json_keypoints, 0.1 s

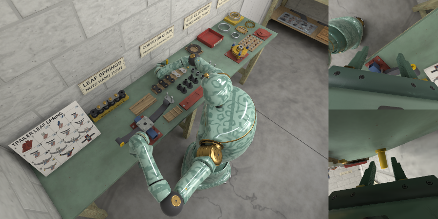R 546 -586 40, 1 -91 -41, 100 1 0, 38. L 427 309 238, 1 -1 -100, 99 15 1, 70. Base. Camera 225 606 1268, 14 -51 -85, -96 -27 0
{"right": {"points": [545.3, -477.0, 89.2, 517.5, -586.7, 40.0, 575.2, -586.1, 39.9]}, "left": {"points": [426.3, 309.8, 357.6, 471.8, 315.7, 237.9, 382.9, 302.6, 237.2]}, "base": [0.0, 0.0, 0.000]}

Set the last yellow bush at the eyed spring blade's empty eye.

{"right": {"points": [545.3, -476.8, 89.4, 517.5, -586.5, 40.1, 575.2, -586.0, 40.1]}, "left": {"points": [403.6, 319.7, 362.1, 448.8, 312.4, 242.5, 359.8, 325.1, 241.8]}}
